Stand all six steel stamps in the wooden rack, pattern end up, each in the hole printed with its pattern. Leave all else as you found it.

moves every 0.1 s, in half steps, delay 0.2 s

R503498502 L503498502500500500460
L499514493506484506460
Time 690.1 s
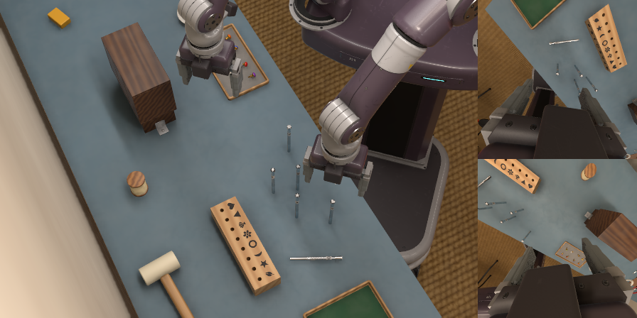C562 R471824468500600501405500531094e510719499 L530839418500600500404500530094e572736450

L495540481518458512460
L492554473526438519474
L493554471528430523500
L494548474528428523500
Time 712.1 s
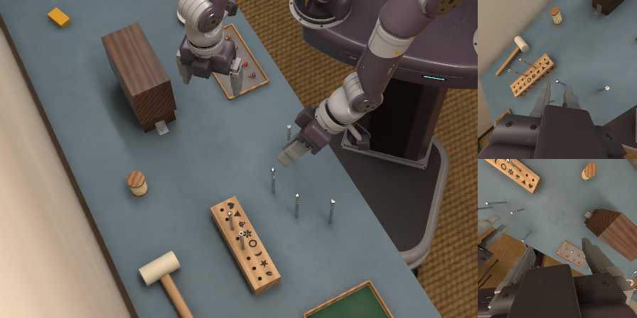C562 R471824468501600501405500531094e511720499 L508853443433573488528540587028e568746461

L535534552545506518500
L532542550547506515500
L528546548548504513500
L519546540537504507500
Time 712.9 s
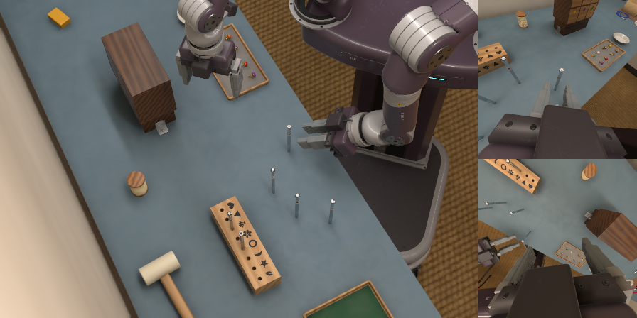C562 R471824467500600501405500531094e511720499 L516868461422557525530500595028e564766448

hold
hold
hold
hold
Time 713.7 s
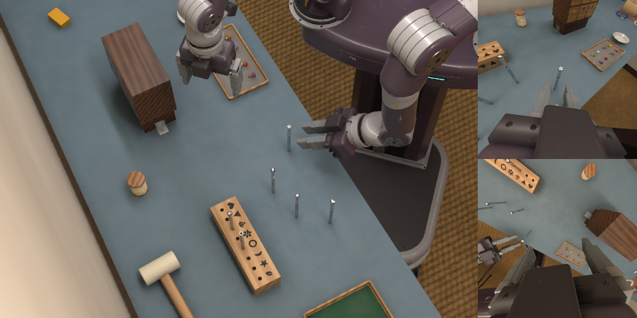C562 R471824468501600501405500531094e511720499 L516869461422557525530500595028e563767448

L487506507
L473514512
L470516513
L475512509
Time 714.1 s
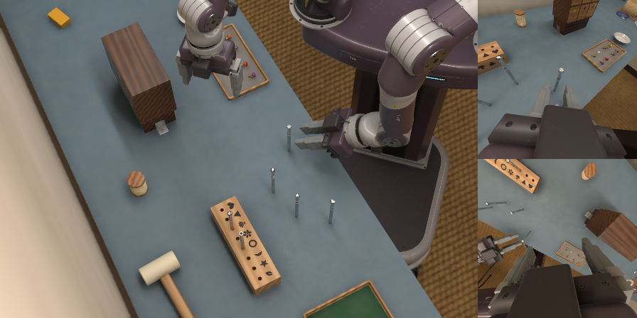C562 R471824468500600501405500531094e511720499 L513871462422557525530500595028e561769450

L485508506
L495504504
hold
hold
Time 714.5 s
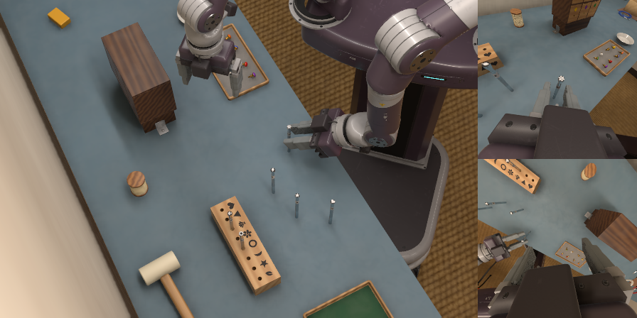C562 R471824468500600501405500531094e511720499 L509873464422557525530500595028e559771452

L500498500500500500472
hold
L502498501
hold
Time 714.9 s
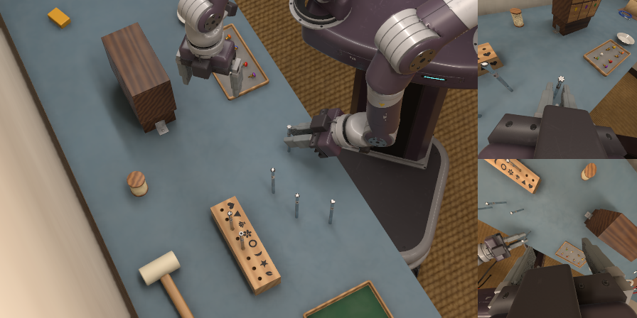C562 R471824468501600501405500531094e511720499 L508873464422557525530500595005e559771452

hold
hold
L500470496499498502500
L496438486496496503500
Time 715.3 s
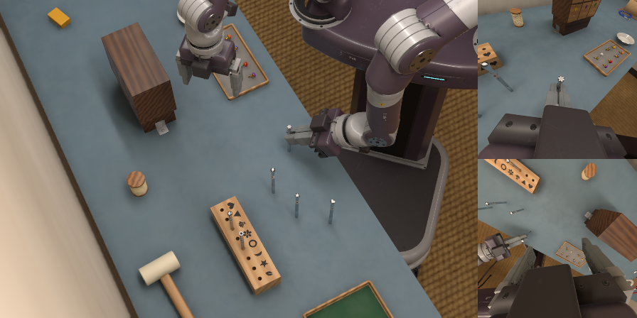C562 R471824468501600501405500531094e511720499 L508873464422557525530500595005e559771452

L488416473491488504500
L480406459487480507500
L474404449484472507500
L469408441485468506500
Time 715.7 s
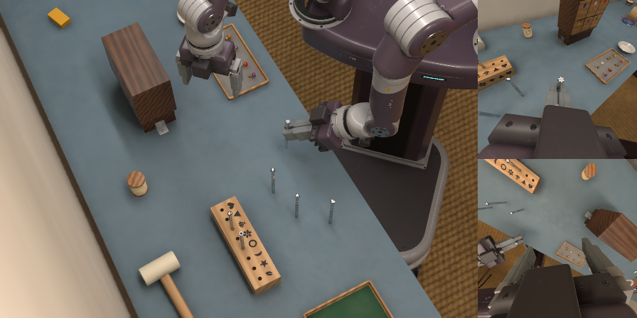C562 R471824468501600501405500531094e511720499 L506857458419556515522506597005e564757455

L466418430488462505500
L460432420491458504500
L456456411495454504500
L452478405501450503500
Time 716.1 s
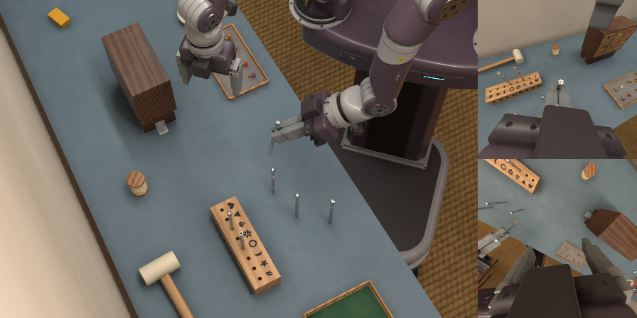C562 R471824468501600501405500531094e511720499 L499841444417554489496515599005e569744460

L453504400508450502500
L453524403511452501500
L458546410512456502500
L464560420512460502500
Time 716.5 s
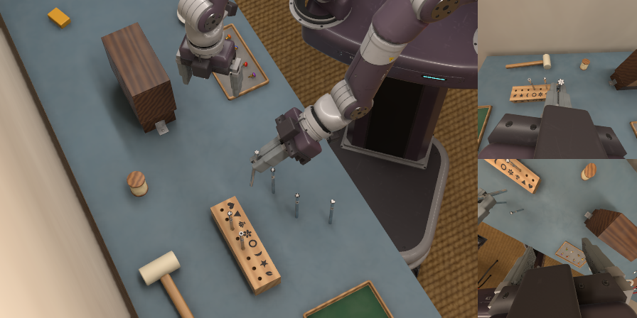C562 R471824468500600501405500531094e511720499 L488841423424554464463510592005e563749459

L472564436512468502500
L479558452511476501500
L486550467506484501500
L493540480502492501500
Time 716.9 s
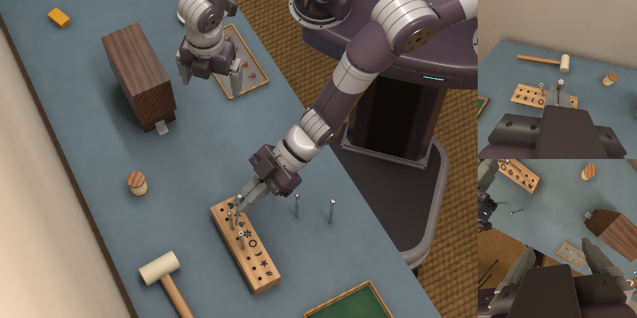C562 R471824467500600501405500531094e511720499 L482854409433557452443501582005e555763454

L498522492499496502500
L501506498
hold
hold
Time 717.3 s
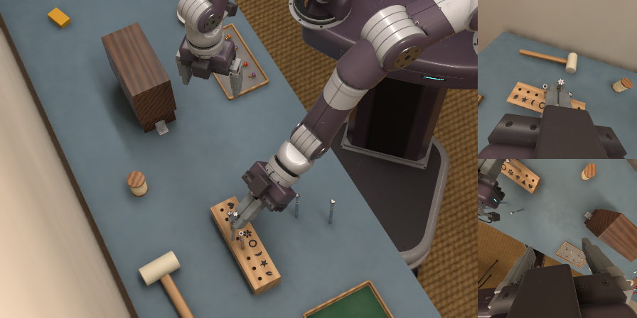C562 R471824467500600501405500531094e511720499 L480859406435557450439501579005e553769452

hold
L503500502506500494500
L503500502511500488500
L505500503513500484500
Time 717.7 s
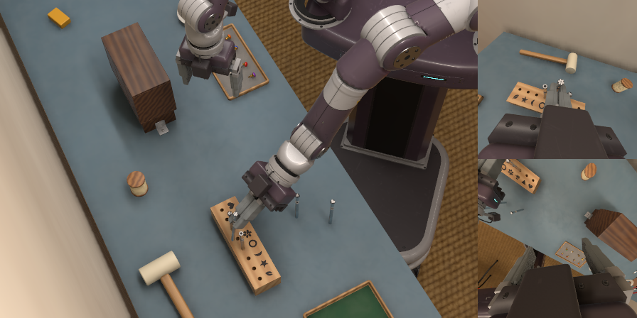C562 R471824467501600501405500531094e511720499 L480860406436559451439500579005e553769452

L505502503513500484500
L503500504510500490500
hold
L503498502500500500500
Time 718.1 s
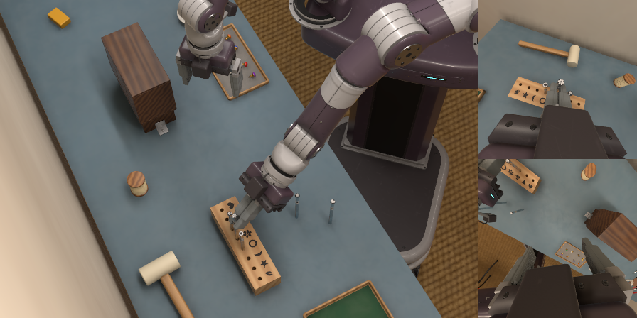C562 R471824467501600501405500531094e511720499 L481860406442569456439499579005e553766451

hold
hold
hold
hold
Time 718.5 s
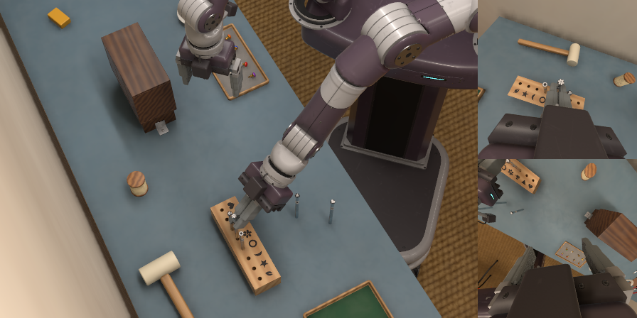C562 R471824468501600501405500531094e511720499 L481860406442569456439499579005e553766451

L502496501
hold
L503496502
hold
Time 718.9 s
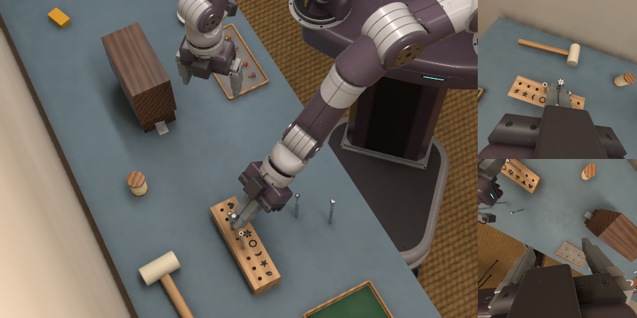C562 R471824467501600501405500531094e511720499 L481860406442569456439499579005e553766451

hold
hold
L502500501
L503504499
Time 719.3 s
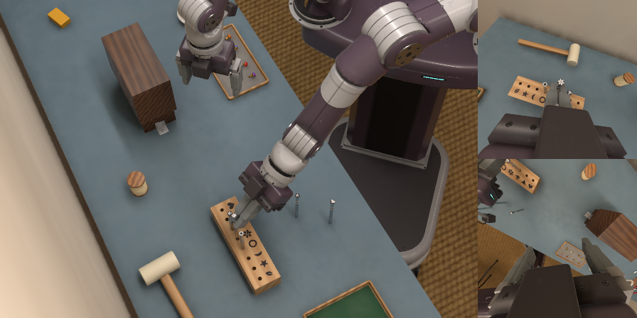C562 R471824468501600501405500531094e511720499 L481860406442569456439499579005e553766451

L503506499
L502508501
L502508501
L502510501
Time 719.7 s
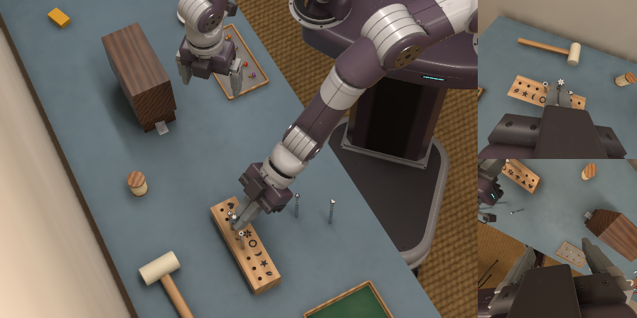C562 R471824467501600501405500531094e511720499 L481862406442569456439499579005e552767451

L503510502
L503510502
L502508501
L502508501
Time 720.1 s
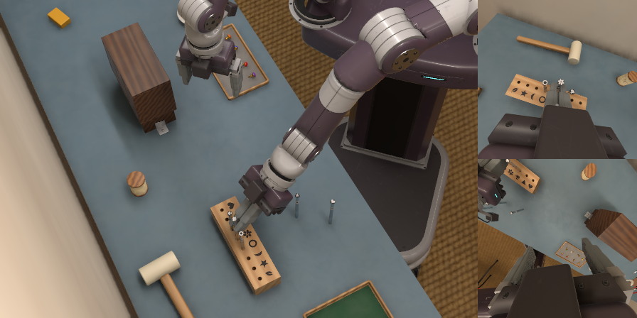C562 R471824467501600501405500531094e511720499 L481864406442569456439499579005e552769451

L502508501
L503510502
L503510502
L503510502
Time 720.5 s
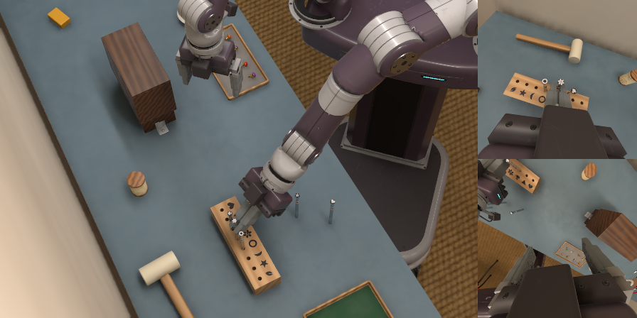C562 R471824468500600501405500531094e511720499 L481867406442569456439499579005e551771451

L502510501
L502510501
L502508501500500500510
L503504502500500500507
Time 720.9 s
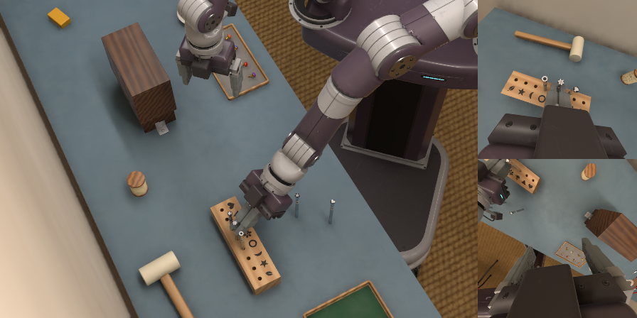C562 R471824467501600501405500531094e511720499 L481869406442569456439499579005e551773450

hold
hold
hold
hold
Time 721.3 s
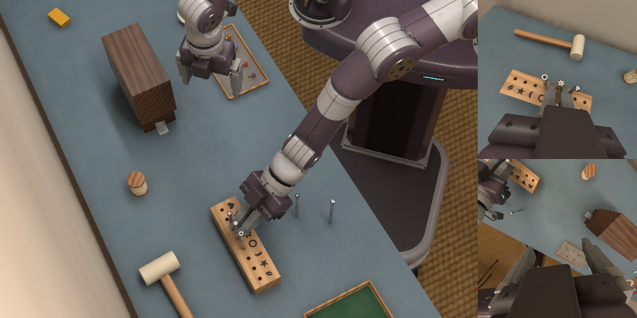C562 R471824468501600501405500531094e511720499 L481870406443569456439499579012e551774450

hold
hold
L503496502
L516488512
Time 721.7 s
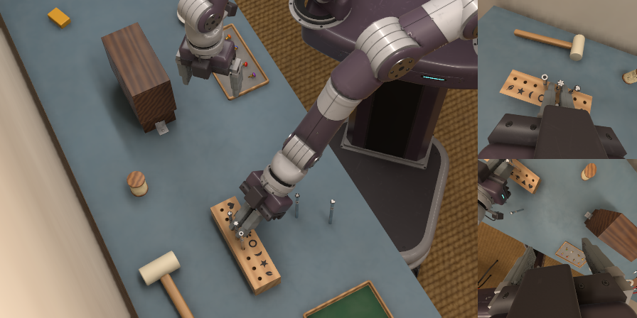C562 R471824467501600501405500531094e511720499 L481870406443569456439499579012e551774450

L530476524499502502500
L539458533498508503500
L541442541498514503515
L544432548497520505500
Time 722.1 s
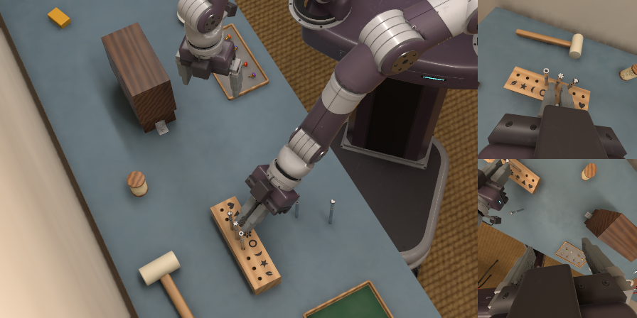C562 R471824467501600501405500531094e511720499 L486865410441568457441499581012e554767452

L546430553496524507500
L552448563497528510500
L558476572497530510500
L560512573497530510500
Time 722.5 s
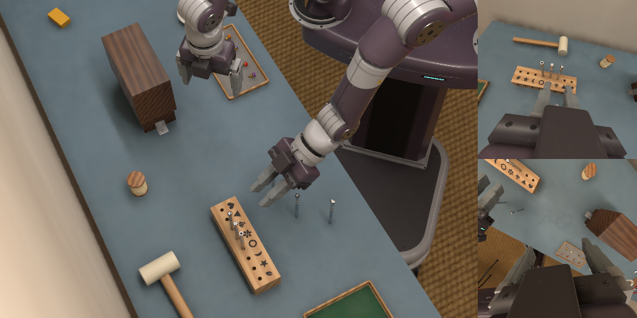C562 R471824468501600501405500531094e511720499 L495852422431564466455499589027e563753456

L554540567497528510500
L543556554498524508500
L531562543499518506500
L515556527498512503500
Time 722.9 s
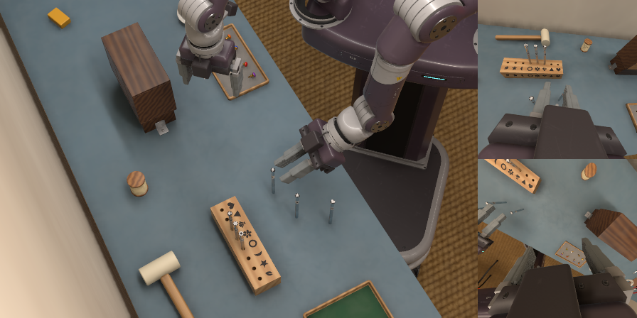C562 R471824468501600501405500531094e511720499 L505859435422559479473500596027e565758455

L503544515499506502500
L498526508
hold
hold
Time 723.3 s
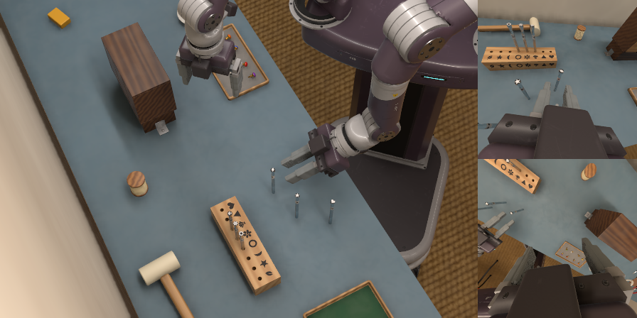C562 R471824468500600501405500531094e511720499 L506869439420557482479500598027e562767454

hold
L489506499
L475514495
L471516495
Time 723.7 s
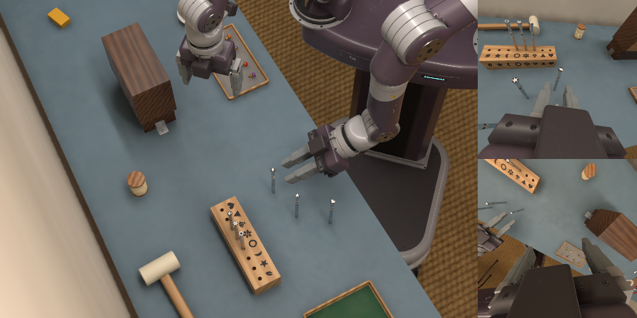C562 R471824468500600501405500531094e511720499 L506869439420557482479500598027e561768454

L473512494
L484508496
L494504499
hold
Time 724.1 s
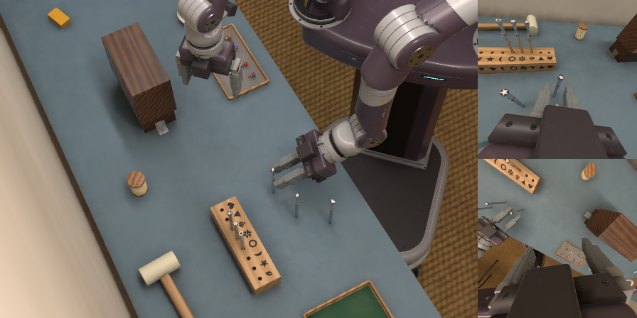C562 R471824468501600501405500531094e511720499 L500873438420557483479500598027e558772454

hold
L502498501500500500472
hold
hold
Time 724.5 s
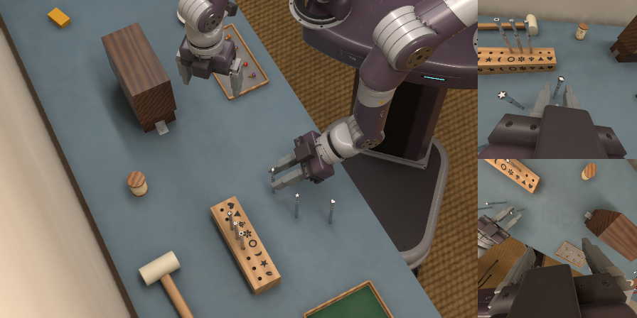C562 R471824468500600501405500531094e511720499 L499873438420557483479500598027e558772454

hold
hold
hold
L501470494
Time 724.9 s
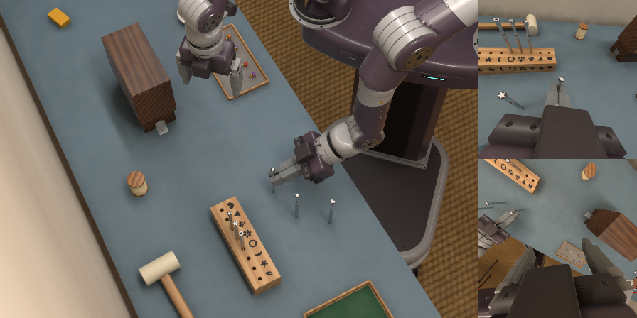C562 R471824468501600501405500531094e511720499 L499873438420557483479500598005e558772454

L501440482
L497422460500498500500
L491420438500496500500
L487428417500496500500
